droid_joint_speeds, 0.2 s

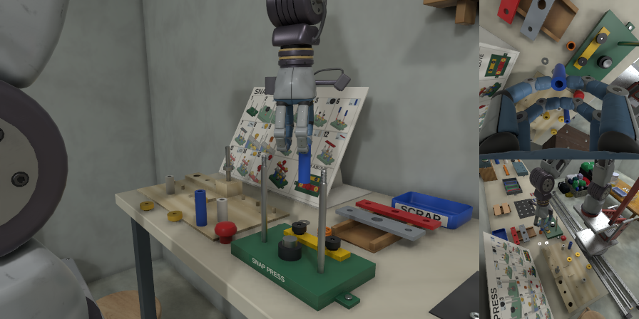R joints -14 18 113 0 48 157, 762 114 977, 1 1 -100, -80 -59 -1, 15, tips 18 -15 131, 18 16 130, -18 6 131, -18 -5 131. Torso joints 374. Camera 325 -316 1104, 57 79 -22, 81 -59 -2

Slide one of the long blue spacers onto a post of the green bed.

[0.28, -0.47, 0.30, 0.00, 0.17, -0.28, 0.99, 0.000, 0.000, 0.000, 0.000, 0.000, 0.000, 0.000, 0.000, 0.000, 0.000, 0.000, 0.000, 0.000]
